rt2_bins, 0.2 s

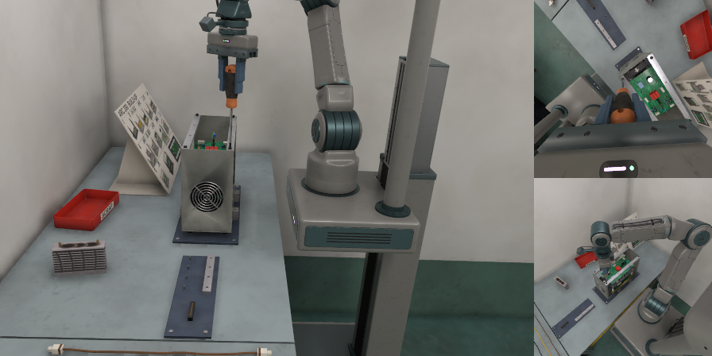R 344 110 403, 0 1 -100, 84 -54 0, 32. Base. Camera 320 1250 639, -6 -92 -38, -100 4 6

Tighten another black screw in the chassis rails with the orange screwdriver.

0 128 128 129 129 127 57 202 128 128 128
